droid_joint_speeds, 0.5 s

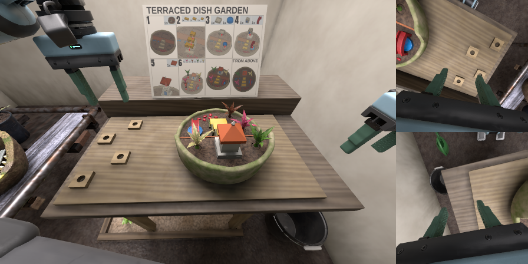R joints 143 62 -85 111 104 -106 41, 471 -322 148, 1 -2 -100, -19 98 -2, 62. L joints 148 50 -83 102 -67 111 -101, 476 263 210, -6 -2 -100, -36 93 1, 60. Torso joints 257. Base. Head 9 46. Camera 238 13 378, 69 11 -72, 16 -99 0

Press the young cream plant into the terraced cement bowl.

[0.01, 0.00, 0.00, 0.00, 0.00, -0.01, 0.00, 0.43, -0.01, 0.16, -0.04, 0.15, -0.12, -0.08, -0.06, 0.45, -0.002, 0.000, 0.000, 0.000, 0.00, 0.00]
